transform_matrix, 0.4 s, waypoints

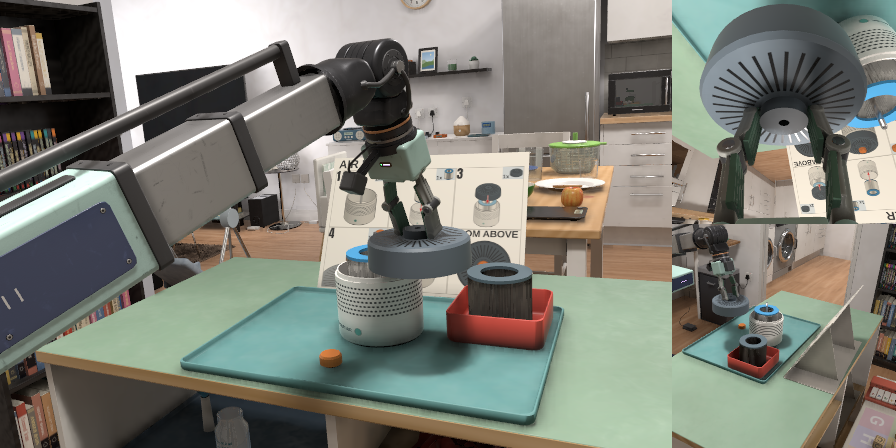R 738 -224 219, 34 -9 -93, 25 97 0, 41. Camera -44 -493 405, 87 44 -21, 43 -90 -8
matrix: -0.904 0.255 0.344 0.738 0.237 0.967 -0.093 -0.224 -0.356 -0.002 -0.934 0.219; gripper: 0.041

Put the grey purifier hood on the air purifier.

matrix: -0.919 0.173 0.354 0.800 0.163 0.985 -0.058 -0.159 -0.359 0.005 -0.933 0.264; gripper: 0.001
